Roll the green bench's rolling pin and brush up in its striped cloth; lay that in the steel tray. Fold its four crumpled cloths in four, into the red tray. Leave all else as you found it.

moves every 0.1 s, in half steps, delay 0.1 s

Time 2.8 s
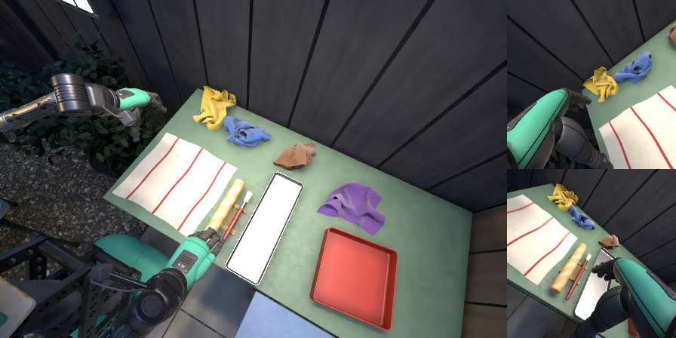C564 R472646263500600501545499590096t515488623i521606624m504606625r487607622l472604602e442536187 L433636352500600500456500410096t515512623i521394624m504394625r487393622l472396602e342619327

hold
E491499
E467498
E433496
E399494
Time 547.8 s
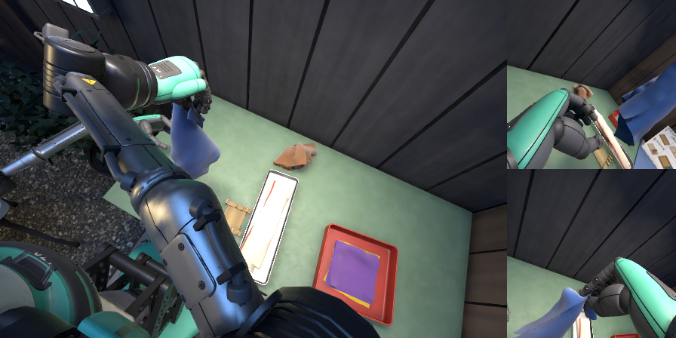C564 R472588330507597521563479575000t514540625i526547625m505551627r487547622l472549609e507536234 L444651346566514426426500433023t515472624i521435625m504434625r487433621l472432609e336644304

R503496501500466500500 L502498503500494500500
R501494502501466502500 L502500503501494502500
R500496500501466502500e525524476 L501500502501494502500
R500496500500466500500 L501500502500494500500
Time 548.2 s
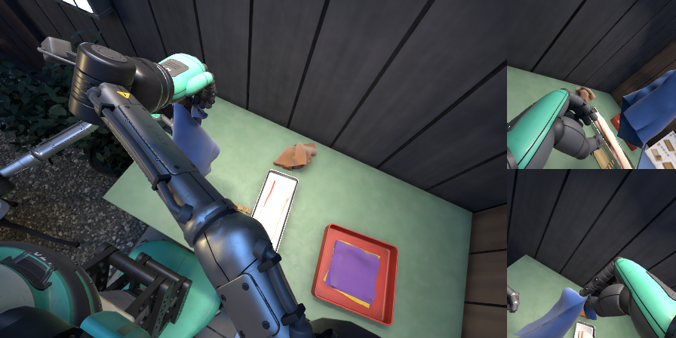C564 R472587331502597523543479588000t514540625i526547625m505551627r487547622l472549609e513542230 L444650347569514429428500430023t515472624i521435625m504434625r487433621l472432609e335644304

R500496500500466500500 L501498502500494500500
R501494502500466500500 L502498503502494499500
R501496502499466503500 L502498503500494500500
R501496502499466503500 L504498502500494500500
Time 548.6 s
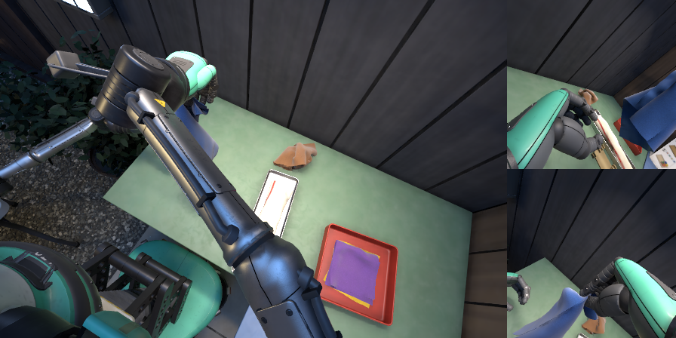C564 R472586331497597522520479596000t514540625i526547625m505551627r487547622l472549609e518547226 L445650347572515432431500427023t515472624i521435625m504434625r487433621l472432609e333644303

R501496502500464500500 L503498501501496502500
R499496503500464500500e512520497 L501500502501496502500
R499496503500466500500 L501500502500494500500
R498496501501466502500 L501498502500494500500
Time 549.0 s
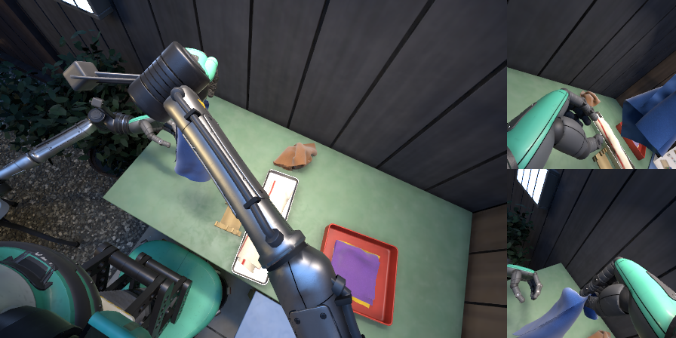C564 R472585331491597520496479598000t513541625i526547625m505552627r487547622l472549609e522552225 L445650348574515435434500425023t515472624i521435625m504434625r487433621l472432609e333644302

R498498501501466502500 L502498503500494500500
R499498503498464501500 L504498502501494502500
R499498503498464501500 L504500502501494502500
R499498503500464500500 L502498503500496500500
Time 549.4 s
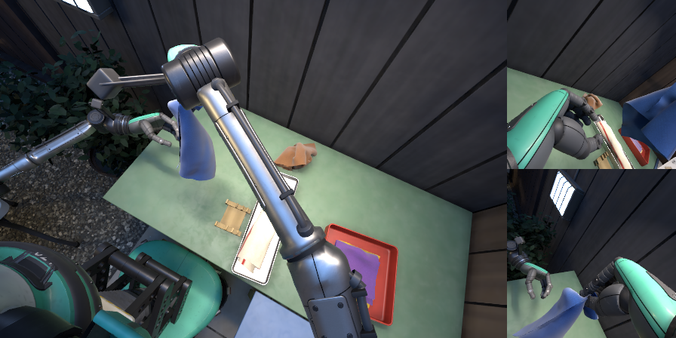C564 R472585332486597517472479594000t513541625i526547625m505552627r487547622l472549609e524557226 L446650348577516438437500422023t515472624i521435625m504434625r487433621l472432609e332644302

R498498501500466500500 L501498502500496500500
R498496501500466500500 L503498501500494500500
R498496501500466500500e500514522 L503498501500494500500
R499498503501464502500 L504498502500494500500
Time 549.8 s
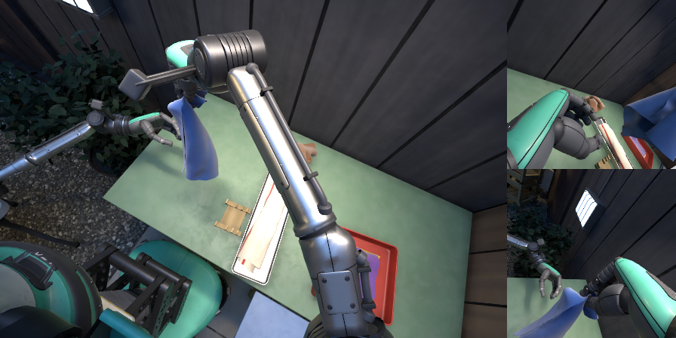C564 R472584332482597513450479584000t513541625i526547625m505552627r487547622l472549609e525562231 L447650349579516441440500420023t515472624i521435625m504434625r487433621l472432609e331644301

R499498503500464500500 L504498502501496502500
R499498503498466501500 L504498502501496502500
R499498503500466500500 L504498502500494500500
R499498503500466500500e489508534 L504498502500494500500
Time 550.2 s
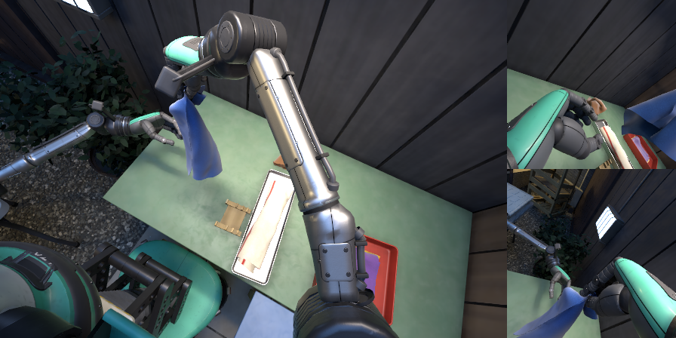C564 R471584332479597509431479569000t513541625i526547625m505552627r487547622l472549609e524565237 L447649350581517444443500418023t515472624i521435625m504434625r487433621l472432609e331644301

R497498502500466500500 L503498501500494500500
R497498502500468500500 L503498501
R498498501500474500500 L503498501500496500500
R498498501498480501500 L504498502
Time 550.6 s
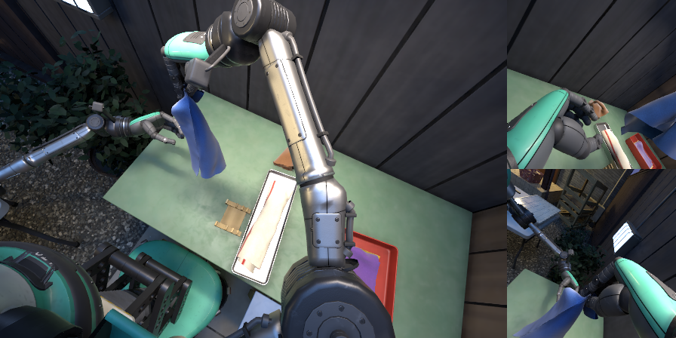C564 R471584333478597504416479550000t513541625i526547625m505552627r487547622l472549609e522567244 L448649350583517447446500416023t515472624i521435625m504434625r487433621l472432609e330644301

R498498501498486501500 L503498501501498502500
R500500500500492500500
hold
hold
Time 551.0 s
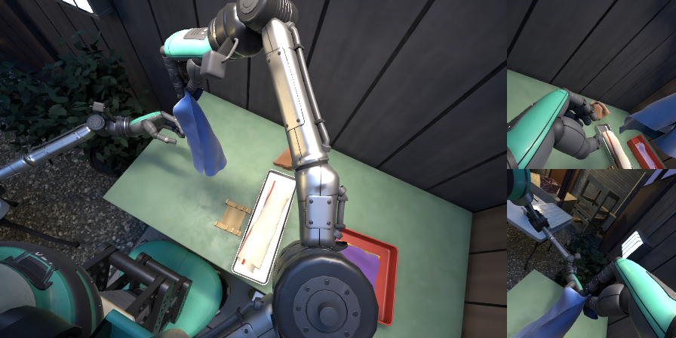C564 R471584333477597501411479541000t513541625i526547625m505552627r487547622l472549609e520567248 L449649350584518448448500415023t515472624i521435625m504434625r487433621l472432609e330644301

hold
hold
hold
hold
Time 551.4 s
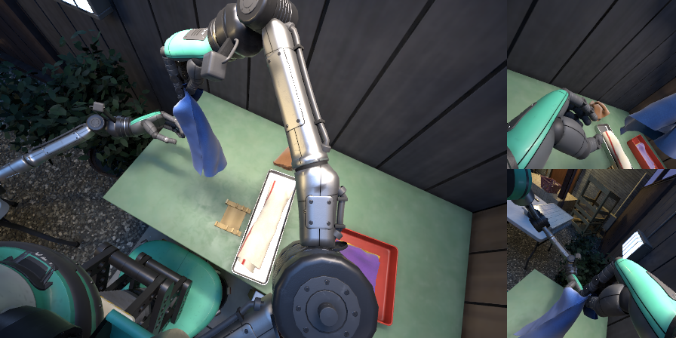C564 R471584333477597501411479541000t513541625i526547625m505552627r487547622l472549609e520567248 L449649350584518448448500415023t515472624i521435625m504434625r487433621l472432609e330644301

hold
hold
hold
hold
hold
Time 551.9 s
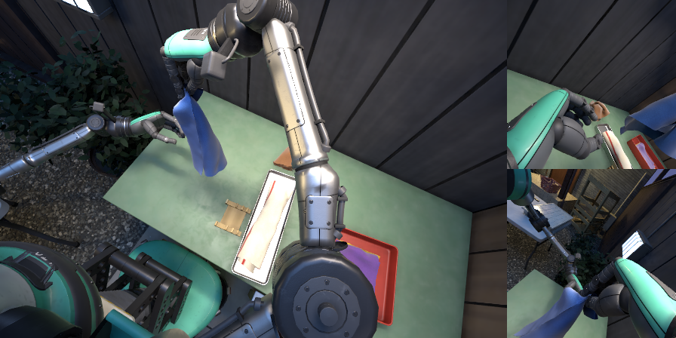C564 R471584333477597501411479541000t513541625i526547625m505552627r487547622l472549609e520567248 L449649350584518448448500415023t515472624i521435625m504434625r487433621l472432609e330644301

hold
hold
L503502498498500497500t500506500i500493500m500493500r500494500l500494500
L505506497497500492500l500493500
L511510495495498489500r500495500
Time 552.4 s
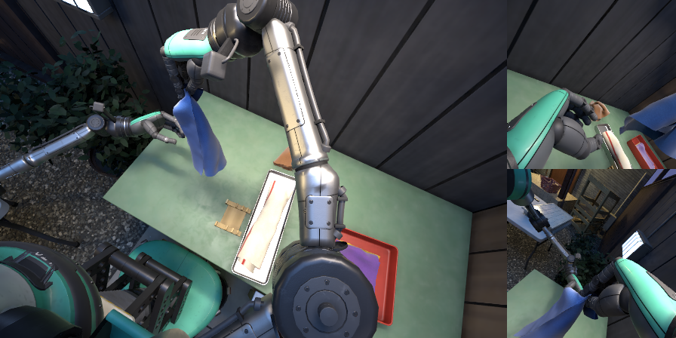C564 R471584333477597501411479541000t513541625i526547625m505552627r487547622l472549609e520567248 L449649350584517448448500415023t515473624i521434625m504434625r487433621l472431609e330644301

L514512493492498488500t500502500l500498500
L519514492490498485500
L520516491490500482500
L524514489489500481500
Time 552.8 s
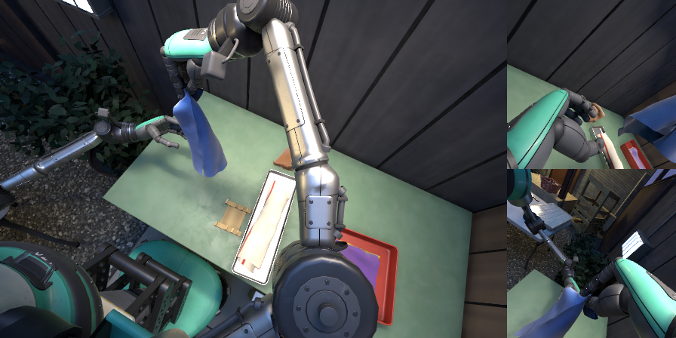C564 R471584333477597501411479541000t513541625i526547625m505552627r487547622l472549609e520567248 L452651349586507449449500414036t515478624i521428625m504427625r487427622l472425609e335649297

L525512490489498481500
L527508489488498482500
L525504488489498483500
L529502485490498482500
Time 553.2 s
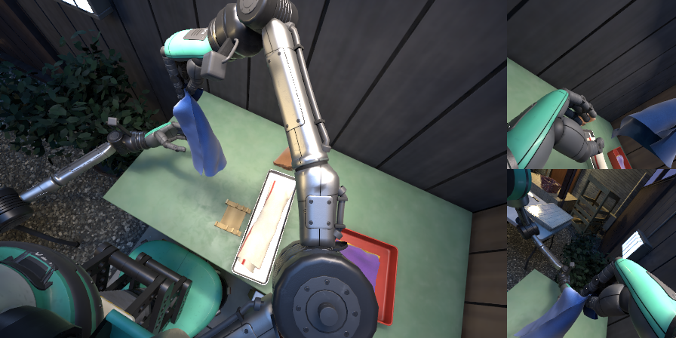C564 R471584333477597501411479541000t513541625i526547625m505552627r487547622l472549609e520567248 L456653347586493449449500414036t515478624i521428625m504427625r487427622l472425609e345655290

L530502484492498484500
L532500486492498484500
L532498486492498484500
L533498485490498485500
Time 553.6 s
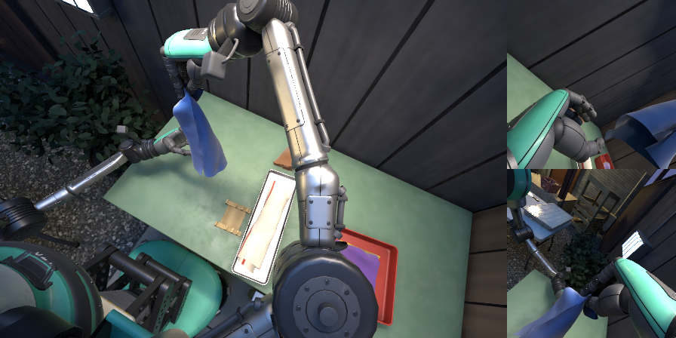C564 R471584333477597501411479541000t513541625i526547625m505552627r487547622l472549609e520567248 L463654344584478451450500413036t515478624i521428625m504427625r487427622l472425609e354658285

L534498482491500487500
L532494483493500490500e529502490
L530492484498498494500e521500495
L529490485e517498496
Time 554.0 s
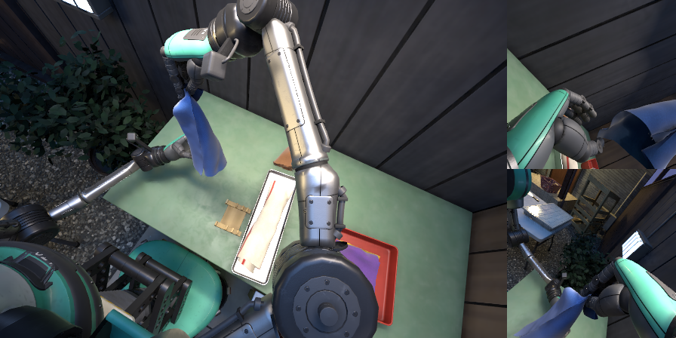C564 R471584333477597501411479541000t513541625i526547625m505552627r487547622l472549609e520567248 L470653341582467453450500413036t515478624i521428625m504427625r487427622l472425609e362659281

L529490485499500498500
L525488488
L522490490
L518490490
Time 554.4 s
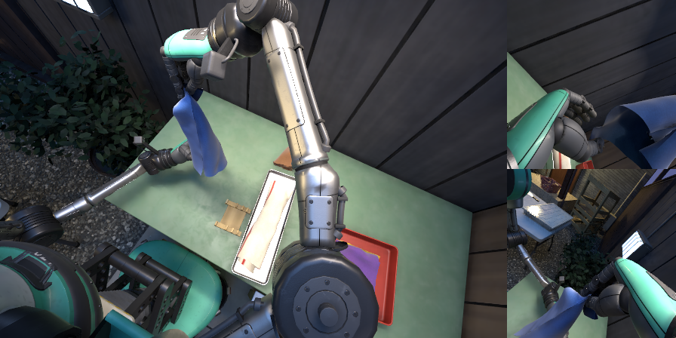C564 R471584333477597501411479541000t513541625i526547625m505552627r487547622l472549609e520567248 L475651338582465454451500413036t515478624i521428625m504427625r487427622l472425609e366659280

L512492492
hold
hold
hold
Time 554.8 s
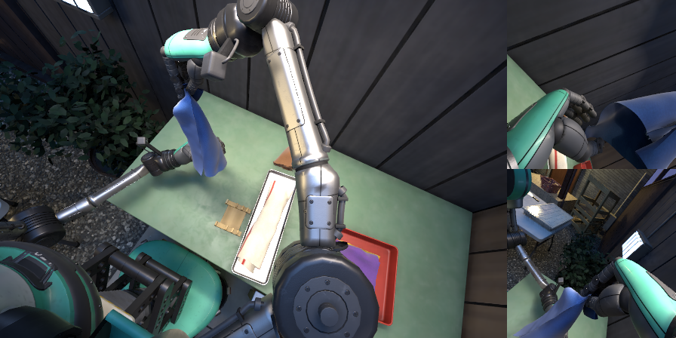C564 R471584333477597501411479541000t513541625i526547625m505552627r487547622l472549609e520567248 L478649336581465454451500413036t515478624i521428625m504427625r487427622l472425609e367659280

L500500500t500496500i500505500m500505500r500505500l500505500
hold
Lt500496500i500505500m500505500r500505500l500505500
Lt500497500i500505500m500505500r500505500l500505500
Lt500497500i500505500m500505500r500505500l500505500
